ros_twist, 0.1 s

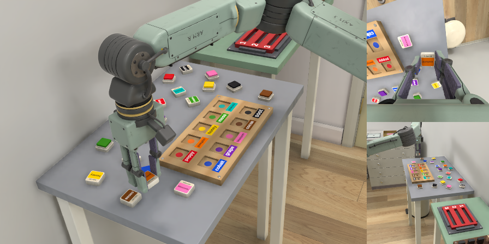R 747 74 72, 0 0 -100, 58 81 0, 32. Camera 540 672 624, 17 -80 -57, -99 -15 -8

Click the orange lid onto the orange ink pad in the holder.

twist: {linear: {x: 0.058, y: -0.134, z: 0.004}, angular: {x: 0.01, y: -0.01, z: -0.68}}
gripper: {position: 0.023}
